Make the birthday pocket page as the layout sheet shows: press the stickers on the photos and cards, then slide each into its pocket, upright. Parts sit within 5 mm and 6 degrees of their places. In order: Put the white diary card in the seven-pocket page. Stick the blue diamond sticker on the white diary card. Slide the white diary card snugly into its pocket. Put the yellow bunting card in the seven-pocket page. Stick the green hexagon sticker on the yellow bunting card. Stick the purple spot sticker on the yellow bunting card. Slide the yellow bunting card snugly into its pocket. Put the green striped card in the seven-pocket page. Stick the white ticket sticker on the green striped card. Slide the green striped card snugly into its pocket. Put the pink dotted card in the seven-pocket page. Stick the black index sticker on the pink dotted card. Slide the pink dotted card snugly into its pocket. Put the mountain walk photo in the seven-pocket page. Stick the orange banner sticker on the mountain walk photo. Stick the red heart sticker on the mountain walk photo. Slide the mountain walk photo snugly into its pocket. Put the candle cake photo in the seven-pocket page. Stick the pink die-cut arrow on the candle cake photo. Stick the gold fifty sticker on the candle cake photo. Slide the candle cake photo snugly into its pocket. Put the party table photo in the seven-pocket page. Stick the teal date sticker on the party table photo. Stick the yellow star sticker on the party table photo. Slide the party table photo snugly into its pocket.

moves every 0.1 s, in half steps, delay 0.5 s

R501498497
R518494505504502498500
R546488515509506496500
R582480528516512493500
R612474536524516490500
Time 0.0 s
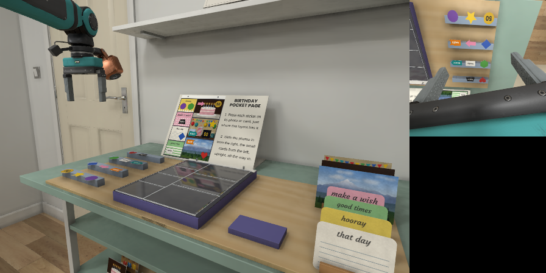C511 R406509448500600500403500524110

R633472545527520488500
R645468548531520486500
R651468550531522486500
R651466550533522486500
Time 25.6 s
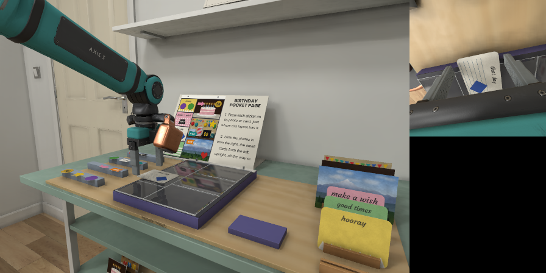C511 R459559428500600500549500587088

hold
R499498498502502499497
hold
R499498498500502500497
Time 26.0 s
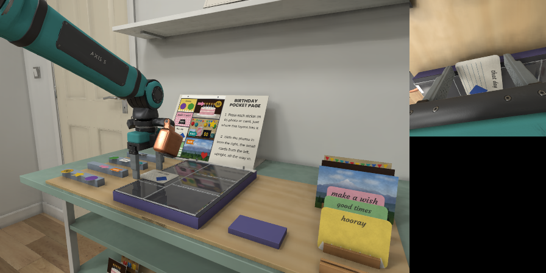C511 R459562429500600500549500587088

R499498498500500500497
hold
R498496501500500500497
hold
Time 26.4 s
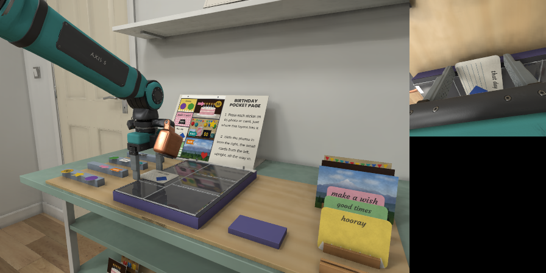C511 R459562429500600500549500587084

R498496501500500500497
R499498498
R499498498500500500497
hold
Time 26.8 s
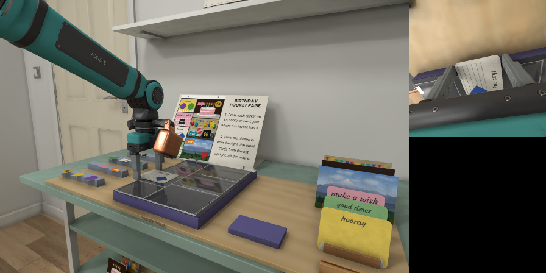C511 R459563429500600500550500587078

R499498498
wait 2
R494490501
R485478505
R462472512503500501500
R432476525504500505500
R411486532505500507500
R404494535503500507500
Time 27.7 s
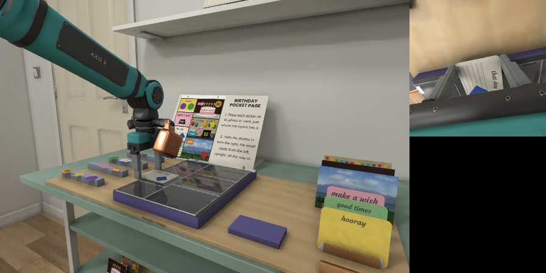C511 R459562429500600500550500587076

R417500530503500507500
R441508519
R465510511
R484508503
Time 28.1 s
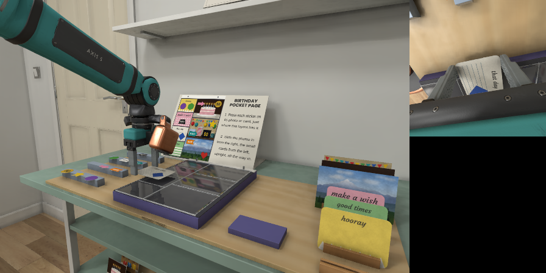C511 R454559430499600501550500587076

hold
hold
hold
R499502498501500502500
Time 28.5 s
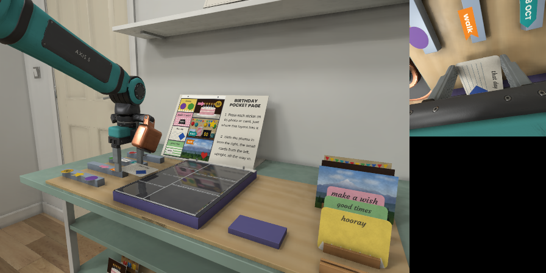C511 R441559435496600503550500587076

R500506500
R500508500503498501500
R502506499
R503502497
R506500493500500500500
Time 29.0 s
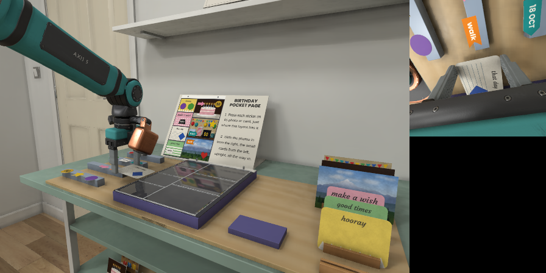C511 R439561436495600503550500587076

R511500491
R519500488499500498500
R532502479498500496500
R544502472497500493500
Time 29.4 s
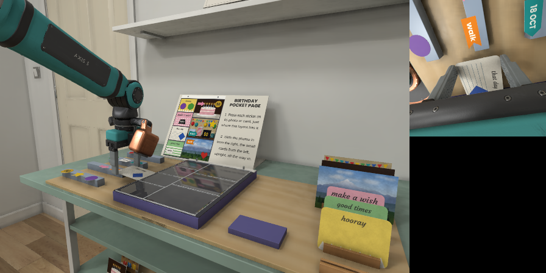C511 R440562436494600504549500587076

R555504465497500493500
R560502463497500493500
R558502464498500495500
R552500469496500495500
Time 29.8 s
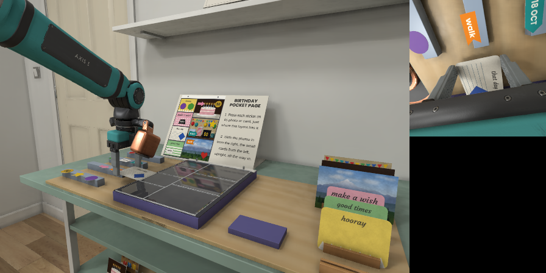C511 R441562435494600503549500587076

R534500479
hold
hold
R501498497
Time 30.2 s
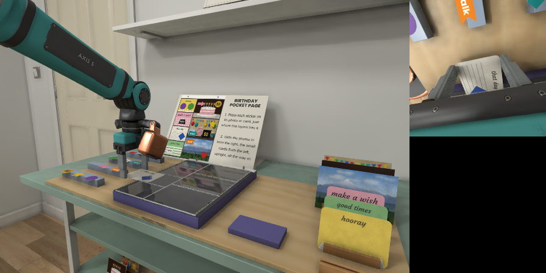C511 R449563431498600502549499587076

hold
hold
R497498499502502499508
R494498501
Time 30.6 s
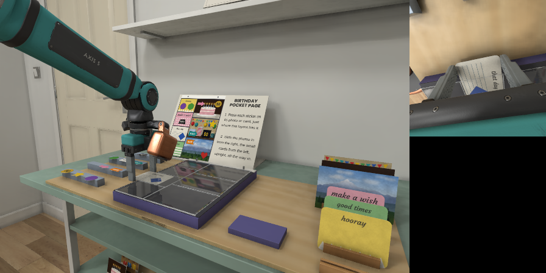C511 R455563427499600500549500587076

R482498508
R470496515
R467496519
R468496516
R479498511
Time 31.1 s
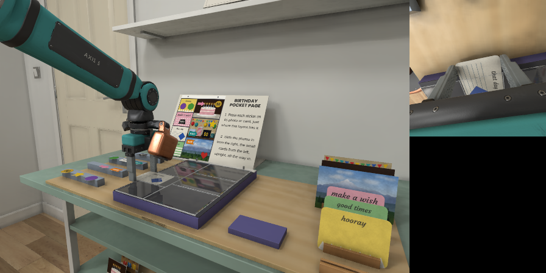C511 R455563427500600500549500587077

R487498506500500500472
R496498502
R503498497
R509498492
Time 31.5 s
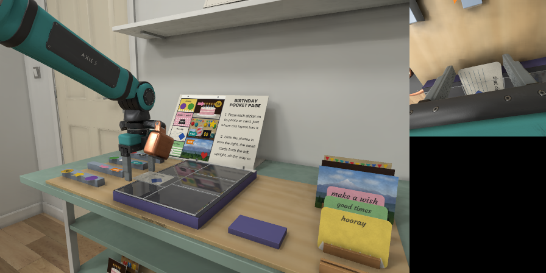C511 R452563429500600501550499587084

R518498486
R527496482
R534496479
R531496480
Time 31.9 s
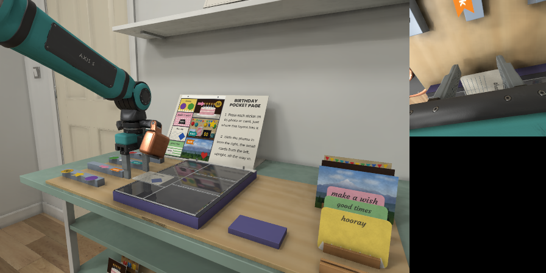C511 R450563430500600501550499587055

R522498486
R511498491
hold
hold
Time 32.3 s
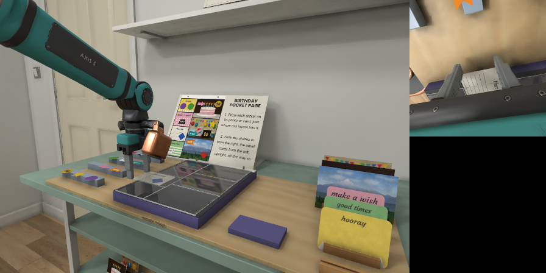C511 R452563429500600501550499587056

hold
hold
R496498502
R493492503499500498468
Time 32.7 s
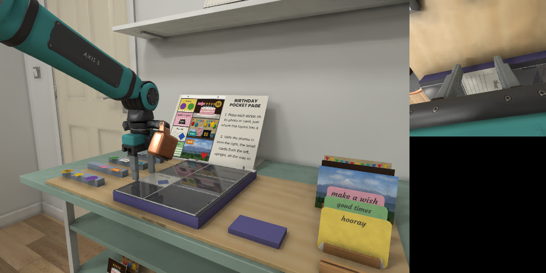C511 R456563427500600501550499587056

R499468498497500497500
R512442488495500493500
R549430461487498486500
R583432435479496477500
R612440416471496469500
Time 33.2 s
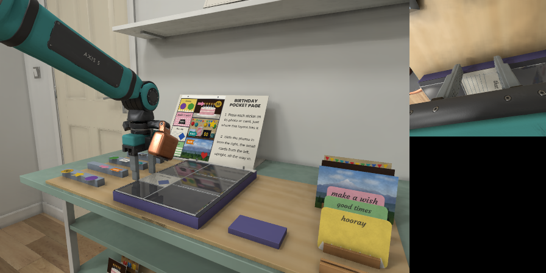C511 R456563427500600501550499587054

R627450405468496462500
R633458400465494461500
R634468398465494459500
R636478397465494461500
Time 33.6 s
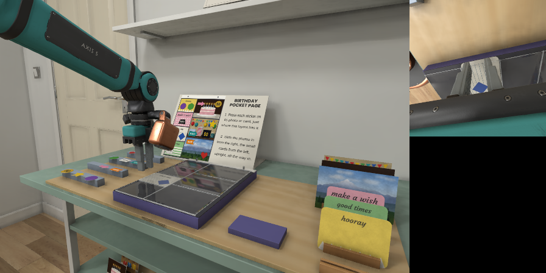C511 R459556424504600497549500587024

R638486396467494460500
R638490396467494460500
R636492397465494459500
R637492399465494459500
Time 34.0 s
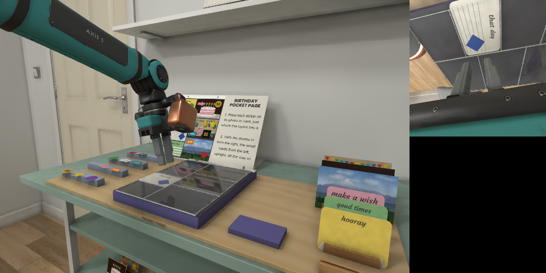C511 R478548411522596482548505588024

R635492400465494459500
R635492400466494458500
R635494400467494460500
R633496400467494460500
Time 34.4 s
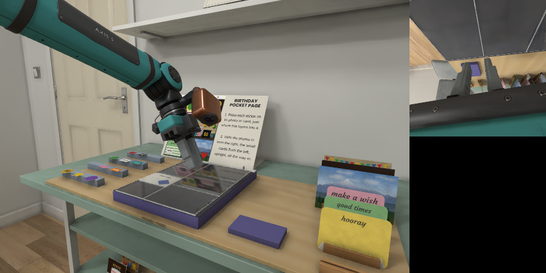C511 R499546395541585468547511588024

R632502403469496463500
R624518409474496470500
R612532416479496477500
R588540431
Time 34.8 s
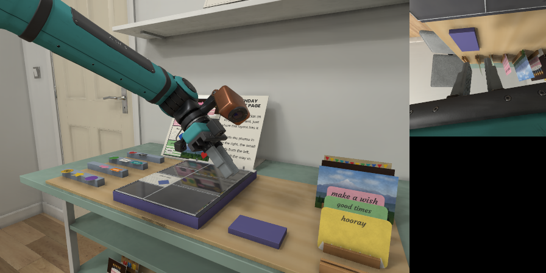C511 R520546381559568455547516587024

R563540449
R537528469
hold
R506504493499500498500
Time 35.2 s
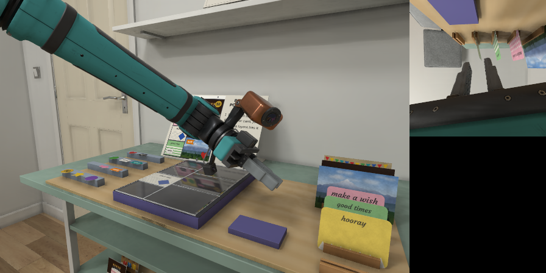C511 R540547367570549448548521585024

hold
hold
hold
R512506488
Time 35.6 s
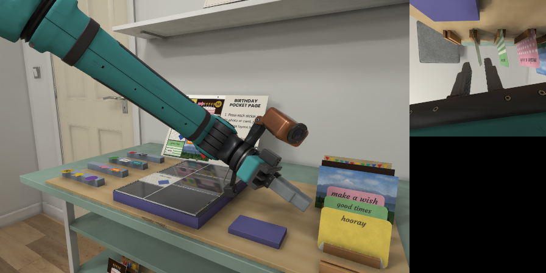C511 R551552359573543447549522585024

R526514480
R534520474
R533518475
R521510482
R510504489
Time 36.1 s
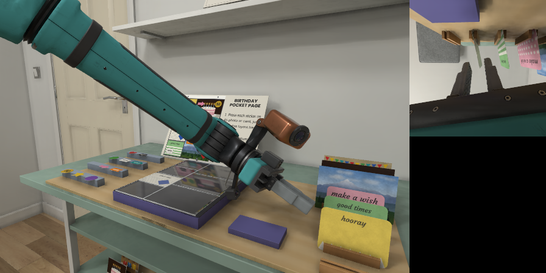C511 R551553359573543447549522584024

hold
hold
R499498498500500500476
hold
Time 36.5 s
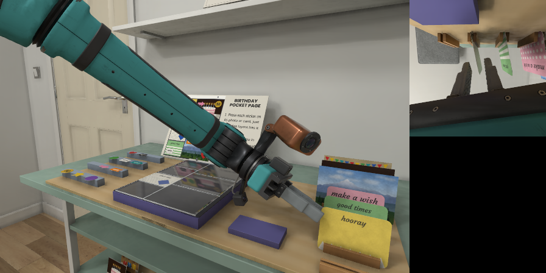C511 R556556356573543447549522584024

hold
hold
R498492501
R502470505
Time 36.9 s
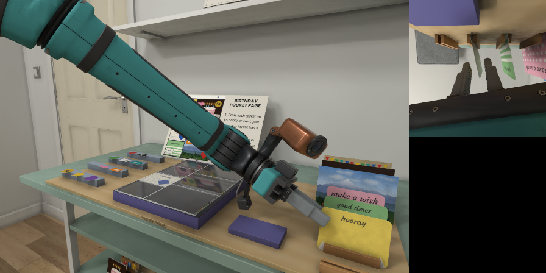C511 R557556354573543447549522584024

R499442513498498501500
R475422533493494509500
R445416550486492519500
R413428566478488529500
